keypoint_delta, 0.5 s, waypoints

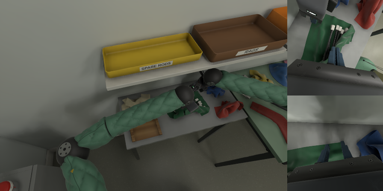R 297 732 498, -17 94 30, 87 0 49, 36. L 241 678 350, 40 89 23, 49 0 -87, 2. Base. Camera 748, -2 85 52, 100 3 0

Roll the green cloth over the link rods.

R510479503494501482502506487 L500500500498499504503499497 B500500500
